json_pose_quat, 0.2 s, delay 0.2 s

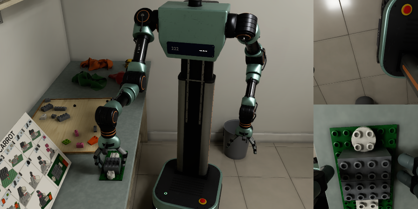R 613 -222 849, 1 -1 -100, 25 -97 1, 79, tips 0 -48 145, 12 47 146, -12 47 146. L 66 300 638, 0 0 -100, 0 -100 0, 126, tips 0 75 145, 12 -74 147, -12 -74 147. Base. Camera 1499 265 1681, -83 -27 -49, -29 96 -2
{"right": {"position": [0.613, -0.222, 0.849], "rotation": [0.005, 0.992, 0.129, 0.003], "gripper": 0.079, "thumb": [0.000, -0.048, 0.145], "index": [0.012, 0.047, 0.146], "middle": [-0.012, 0.047, 0.146]}, "left": {"position": [0.066, 0.300, 0.638], "rotation": [0.001, 1.000, -0.002, -0.002], "gripper": 0.126, "thumb": [0.000, 0.075, 0.145], "index": [0.012, -0.074, 0.147], "middle": [-0.012, -0.074, 0.147]}, "base": [0.000, 0.000, 0.000]}

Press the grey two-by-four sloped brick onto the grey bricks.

{"right": {"position": [0.592, -0.268, 0.878], "rotation": [0.006, 0.957, 0.289, 0.010], "gripper": 0.078, "thumb": [0.000, -0.048, 0.146], "index": [0.012, 0.048, 0.146], "middle": [-0.012, 0.048, 0.146]}}
